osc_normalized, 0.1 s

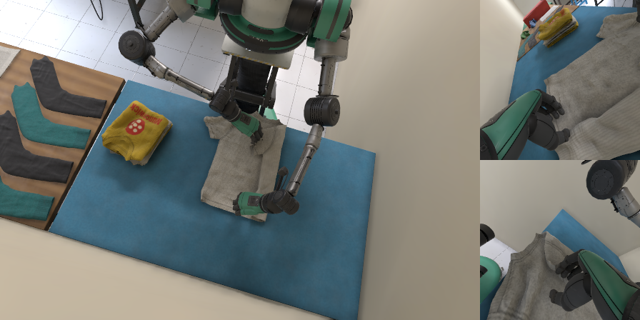R 348 53 36, 1 9 -100, 5 99 9, 32, tips 15 23 124, 21 70 125, 4 70 125, -13 71 122, -28 72 109. L 624 119 36, -1 8 -100, -5 100 8, 28, tips 15 -25 124, 21 -68 125, 4 -68 125, -13 -68 121, -28 -71 109. Base. Camera 854 52 1031, -36 0 -93, -25 96 9

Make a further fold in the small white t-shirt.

[-0.002, -0.029, -0.001, -0.021, 0.004, -0.001, 0.34, 0.000, 0.000, 0.000, 0.000, 0.000, 0.000, 0.000, 0.000, 0.000, 0.000, 0.000, 0.000, 0.000, 0.000, 0.000, 0.001, -0.029, -0.002, -0.025, -0.004, 0.000, 0.42, 0.000, 0.000, 0.000, 0.000, 0.000, 0.000, 0.000, 0.000, 0.000, 0.000, 0.000, 0.000, 0.000, 0.000, 0.000, 0.000, 0.000, 0.000]
